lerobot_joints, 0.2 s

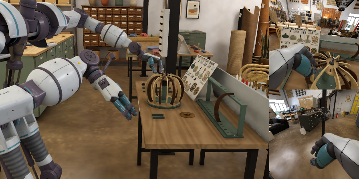R joints 61 55 -58 137 18 -104 136, 607 -225 1063, 53 25 -81, 44 -90 0, 15, tips 21 40 154, 33 75 155, 9 75 155. L joints 71 98 -82 97 111 -12 29, 592 678 1010, 37 -49 -79, -82 -56 -4, 0, tips 21 -46 153, 29 -67 154, 5 -66 152. Torso joints 531. Base. Camera 827 -1150 1437, -20 94 -29, 98 22 2
{"right_j1.pos": 61.0, "right_j2.pos": 55.5, "right_j3.pos": -58.3, "right_j4.pos": 136.9, "right_j5.pos": 17.7, "right_j6.pos": -104.3, "right_j7.pos": 136.1, "right_grip.pos": 12, "right_thumb_x.pos": 21.3, "right_thumb_y.pos": 40.2, "right_thumb_z.pos": 153.5, "right_index_x.pos": 33.4, "right_index_y.pos": 75.2, "right_index_z.pos": 154.8, "right_middle_x.pos": 9.4, "right_middle_y.pos": 75.5, "right_middle_z.pos": 155.0, "left_j1.pos": 70.7, "left_j2.pos": 98.1, "left_j3.pos": -82.0, "left_j4.pos": 96.9, "left_j5.pos": 110.7, "left_j6.pos": -11.6, "left_j7.pos": 28.7, "left_grip.pos": 0, "left_thumb_x.pos": 21.1, "left_thumb_y.pos": -46.3, "left_thumb_z.pos": 153.4, "left_index_x.pos": 28.8, "left_index_y.pos": -67.2, "left_index_z.pos": 153.8, "left_middle_x.pos": 4.9, "left_middle_y.pos": -66.1, "left_middle_z.pos": 152.0, "t1.pos": 530.5, "forward.pos": 0.0, "left.pos": 0.0, "turn_left.pos": 0.0}

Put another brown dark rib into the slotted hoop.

{"right_j1.pos": 61.0, "right_j2.pos": 55.5, "right_j3.pos": -58.3, "right_j4.pos": 136.9, "right_j5.pos": 17.7, "right_j6.pos": -104.3, "right_j7.pos": 136.1, "right_grip.pos": 12, "right_thumb_x.pos": 21.4, "right_thumb_y.pos": 39.7, "right_thumb_z.pos": 153.3, "right_index_x.pos": 33.4, "right_index_y.pos": 75.1, "right_index_z.pos": 154.9, "right_middle_x.pos": 9.4, "right_middle_y.pos": 75.5, "right_middle_z.pos": 155.0, "left_j1.pos": 70.6, "left_j2.pos": 98.0, "left_j3.pos": -82.0, "left_j4.pos": 96.9, "left_j5.pos": 110.6, "left_j6.pos": -11.6, "left_j7.pos": 28.7, "left_grip.pos": 0, "left_thumb_x.pos": 21.5, "left_thumb_y.pos": -59.3, "left_thumb_z.pos": 149.4, "left_index_x.pos": 28.8, "left_index_y.pos": -60.0, "left_index_z.pos": 151.2, "left_middle_x.pos": 5.6, "left_middle_y.pos": -60.6, "left_middle_z.pos": 149.3, "t1.pos": 530.5, "forward.pos": 0.0, "left.pos": -0.1, "turn_left.pos": 0.0}
